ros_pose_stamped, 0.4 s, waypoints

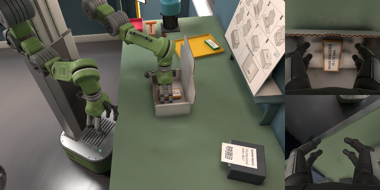R 468 -281 941, 7 0 -100, -1 100 0, 60, tips 18 -38 147, 18 38 146, -18 38 147, -18 -38 147. L 565 41 853, 0 0 -100, -53 85 0, 118, tips 19 67 147, 18 -67 147, -18 -67 147, -18 67 147. Base. Camera 897 -643 1633, -39 58 -72, 87 49 -8
right_pose: {position: {x: 0.4681, y: -0.2808, z: 0.9411}, orientation: {x: -0.004, y: 0.999, z: -0.001, w: 0.035}}
right_gripper: {position: 0.0597}
right_thumb: {thumb_x: 0.0181, thumb_y: -0.0376, thumb_z: 0.1466}
right_index: {index_x: 0.0184, index_y: 0.0381, index_z: 0.1464}
right_middle: {middle_x: -0.0184, middle_y: 0.0376, middle_z: 0.1467}
right_ring: {ring_x: -0.0184, ring_y: -0.0376, ring_z: 0.1467}
left_pose: {position: {x: 0.5652, y: 0.0411, z: 0.8532}, orientation: {x: -0.276, y: 0.961, z: 0.000, w: 0.001}}
left_gripper: {position: 0.1183}
left_thumb: {thumb_x: 0.0186, thumb_y: 0.0671, thumb_z: 0.1468}
left_index: {index_x: 0.0184, index_y: -0.0673, index_z: 0.1467}
left_middle: {middle_x: -0.0184, middle_y: -0.0671, middle_z: 0.1470}
left_ring: {ring_x: -0.0184, ring_y: 0.0673, ring_z: 0.1468}
base: {forward: 0.0000, left: 0.0000, turn_left: 0.000}

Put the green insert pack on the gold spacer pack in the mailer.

right_pose: {position: {x: 0.4680, y: -0.2807, z: 0.9412}, orientation: {x: -0.004, y: 0.999, z: -0.001, w: 0.035}}
right_gripper: {position: 0.0596}
right_thumb: {thumb_x: 0.0181, thumb_y: -0.0369, thumb_z: 0.1462}
right_index: {index_x: 0.0184, index_y: 0.0382, index_z: 0.1463}
right_middle: {middle_x: -0.0184, middle_y: 0.0377, middle_z: 0.1468}
right_ring: {ring_x: -0.0184, ring_y: -0.0373, ring_z: 0.1470}
left_pose: {position: {x: 0.5637, y: 0.0536, z: 0.9136}, orientation: {x: -0.278, y: 0.961, z: 0.000, w: 0.002}}
left_thumb: {thumb_x: 0.0186, thumb_y: 0.0676, thumb_z: 0.1468}
left_middle: {middle_x: -0.0184, middle_y: -0.0670, middle_z: 0.1471}
left_ring: {ring_x: -0.0184, ring_y: 0.0667, ring_z: 0.1468}
base: {forward: 0.0000, left: -0.0002, turn_left: 0.000}
